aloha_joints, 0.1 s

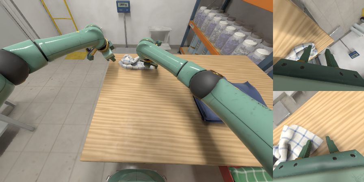R joints 84 1 -69 47 60 -98 -75, 732 -102 828, 48 -28 -83, -51 -86 0, 49. L joints 99 24 -92 65 86 -64 3, 754 154 883, 57 -12 -82, 75 49 45, 46. Torso joints 223. Base. Head 0 52. Camera 193 0 1249, 61 0 -79, 0 -100 0
[1.734, 0.421, -1.609, 1.126, 1.498, -1.125, 0.051, 0.42, 1.473, 0.011, -1.205, 0.817, 1.043, -1.713, -1.308, 0.45, 0.223, 0.000, 0.000, 0.000, 0.000, 0.909]

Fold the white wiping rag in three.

[1.734, 0.421, -1.609, 1.126, 1.498, -1.125, 0.051, 0.42, 1.463, -0.001, -1.216, 0.779, 1.022, -1.668, -1.328, 0.37, 0.223, 0.000, 0.000, 0.000, -0.002, 0.909]
